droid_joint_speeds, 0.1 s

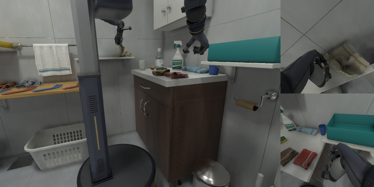R joints -21 74 -22 123 38 -19 71, 369 -248 1002, -2 60 -80, 99 -8 -9, 18, tips 17 24 106, 17 70 108, 7 43 74, -10 41 66, -22 39 60. L joints 82 112 -104 111 46 -73 102, 271 662 1099, 0 -1 -100, -1 -100 1, 0, tips 17 -37 106, 19 -54 106, 6 -45 63, -10 -43 56, -22 -42 51. Torso joints 899. Base. Camera -162 -812 1000, 38 89 -26, 91 -41 -3

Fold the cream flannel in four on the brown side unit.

[-0.03, 0.00, 0.02, 0.01, -0.02, 0.00, 0.02, 0.82, 0.000, 0.000, 0.000, 0.000, 0.000, 0.000, 0.000, 0.000, 0.000, 0.000, 0.000, 0.000, 0.000, 0.000, 0.000, 0.00, 0.01, 0.00, 0.00, 0.00, 0.01, -0.01, 1.00, 0.000, 0.000, 0.000, 0.000, 0.000, 0.000, 0.000, 0.000, 0.000, 0.000, 0.000, 0.000, 0.000, 0.000, 0.000, 0.001, 0.000, 0.000, 0.00]
